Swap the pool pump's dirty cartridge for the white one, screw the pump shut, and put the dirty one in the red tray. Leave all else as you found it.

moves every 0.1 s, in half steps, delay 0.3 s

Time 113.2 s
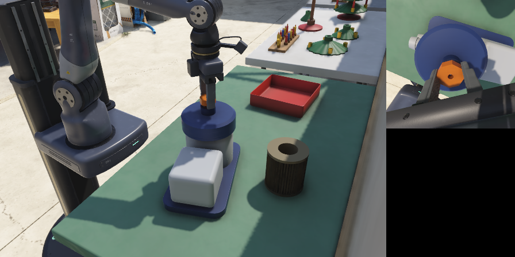C533 R503599436499600500509500400038e430513466

R497498501501500498512
hold
hold
hold
R498500499500492500500
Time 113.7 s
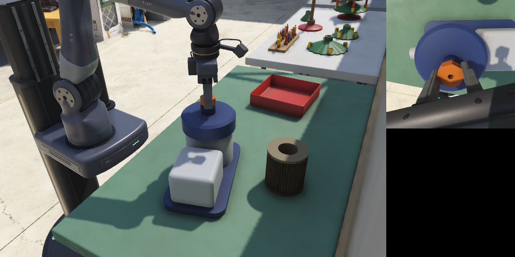C533 R503599436499600500499500400044e430513466

R498500499498456499500
R500498500498418499500
R500498500500400500500
R498500499500398500500
R498500499500396500500
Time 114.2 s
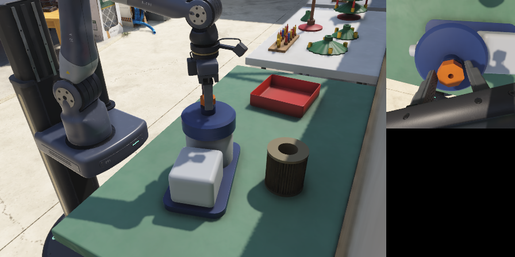C533 R503599436500600500522500403050e430513466

R498498499500396500500
R498498499500396500500
R498500499500398500500
R498500499500398500500
R498500499501396498500
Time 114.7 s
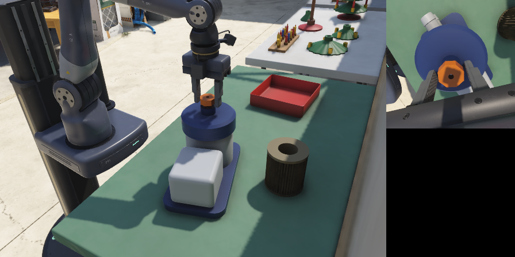C533 R503599436499600500593500464050e430513466

R498498499501396498500
R498498499498398499500
R499498502498398499500
R499500502500396500500
R498500499500396500500
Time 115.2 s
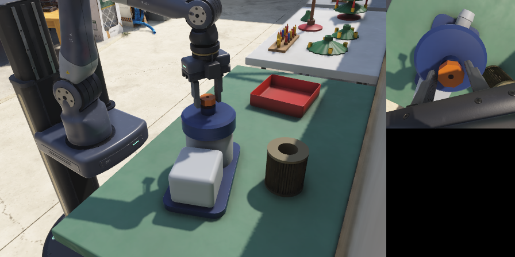C533 R503599436500600501582500558050e430513466

R498500499498398499500
R498498499498396499500
R498498499500396500500
R498498499500396500500
R498500499498404499500
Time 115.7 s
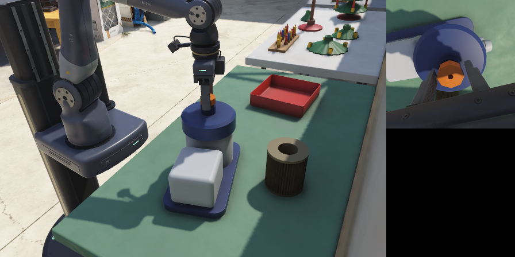C533 R503599436500600500498500600050e430513466

R498500499498440499500
R498500499500480500500
hold
R497498501500502500460
R499498502500502500460
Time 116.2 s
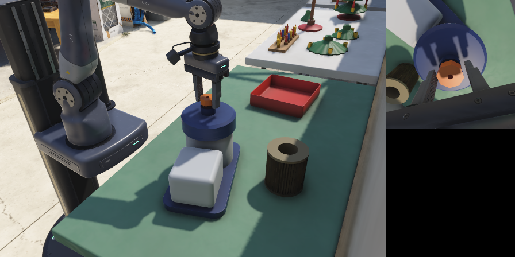C533 R503599436500600500429500571050e430513466

R500498500500500500460
R498500499500500500460
R497500501500506500500
R497500501500540500500
R497500501500578500500
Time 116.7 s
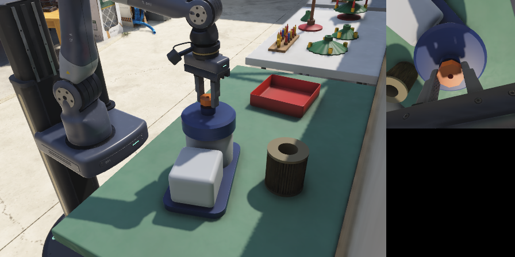C533 R503599436500600500430500571038e430513466

R497500501502596501500
R497500501502598501500
R497500501502598501500
R497500501503596499500
R497500501503598499500
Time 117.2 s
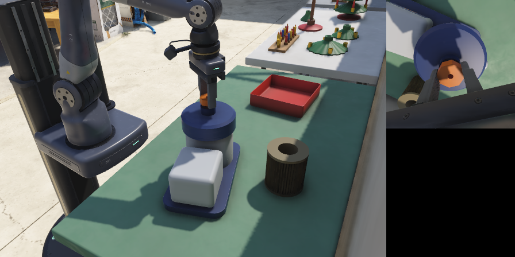C533 R503599436500600500480500598038e430513466

R497500501503598499500
R497500501503598499500
R497500501503596499500
R497500501503596499500
R497500501503598499500
